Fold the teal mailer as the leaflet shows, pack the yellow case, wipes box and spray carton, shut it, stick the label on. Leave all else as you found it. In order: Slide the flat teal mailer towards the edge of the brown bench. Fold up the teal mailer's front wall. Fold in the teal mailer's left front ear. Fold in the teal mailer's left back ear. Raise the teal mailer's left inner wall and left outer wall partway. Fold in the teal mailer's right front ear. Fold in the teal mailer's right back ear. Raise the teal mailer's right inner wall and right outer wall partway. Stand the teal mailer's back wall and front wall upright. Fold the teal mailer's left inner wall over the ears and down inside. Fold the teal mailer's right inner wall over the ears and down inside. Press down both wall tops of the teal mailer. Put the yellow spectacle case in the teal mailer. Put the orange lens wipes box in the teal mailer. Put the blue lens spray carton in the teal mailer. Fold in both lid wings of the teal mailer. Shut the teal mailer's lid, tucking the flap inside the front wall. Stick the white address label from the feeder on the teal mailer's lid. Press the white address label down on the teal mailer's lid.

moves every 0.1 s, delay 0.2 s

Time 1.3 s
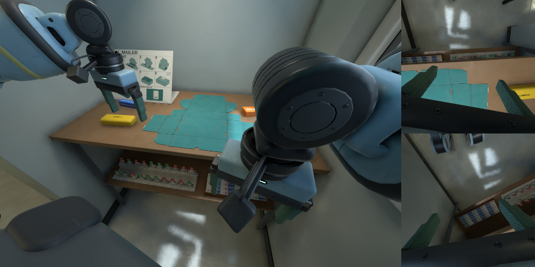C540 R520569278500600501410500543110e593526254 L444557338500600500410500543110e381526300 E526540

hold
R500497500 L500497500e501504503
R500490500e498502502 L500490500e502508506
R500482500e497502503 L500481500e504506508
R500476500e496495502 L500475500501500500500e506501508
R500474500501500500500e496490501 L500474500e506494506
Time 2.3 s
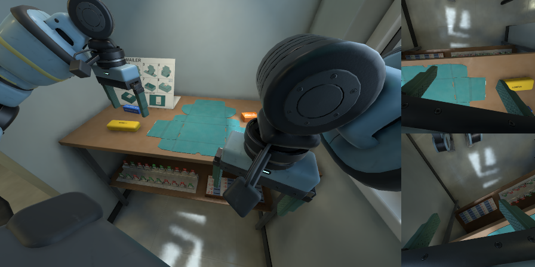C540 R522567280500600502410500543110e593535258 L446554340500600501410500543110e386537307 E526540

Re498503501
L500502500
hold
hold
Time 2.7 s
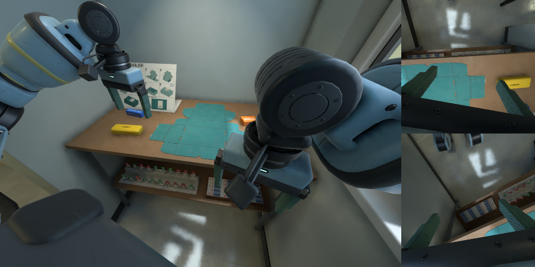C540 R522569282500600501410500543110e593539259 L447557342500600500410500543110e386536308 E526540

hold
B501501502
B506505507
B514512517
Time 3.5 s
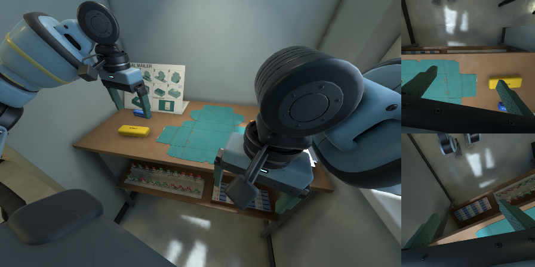C540 R522569282500600501410500543110e594540256 L446557342500600501410500543110e388536307 E526540

B539536550
B539536550
B538535548
B535531544
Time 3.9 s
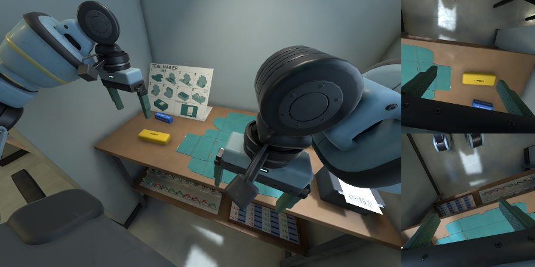C540 R523569282500600501410500543110e592540259 L447557342500600501410500543110e386536308 E526540

B530527538
B523521530
B516514521
B508507511
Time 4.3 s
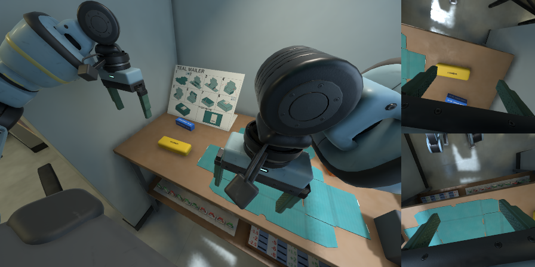C540 R523569282500600501410500543110e594539256 L447557342500600500410500543110e388536307 E526540

hold
hold
hold
hold
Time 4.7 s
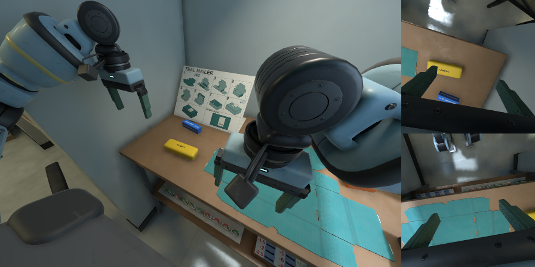C540 R523569282500600501410500543110e592539259 L447557342500600500410500543110e386536308 E526540

hold
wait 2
E497501
E479507
E450516
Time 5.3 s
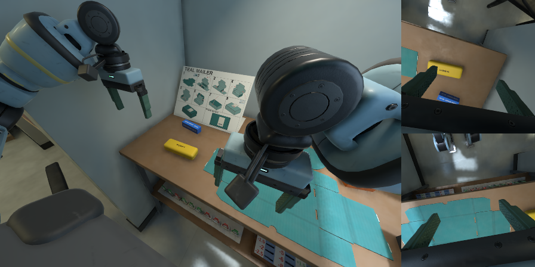C540 R523569282500600501410500543110e592540259 L447557342500600501410500543110e386536308 E526540

E420525
E405530
E411528
E438519
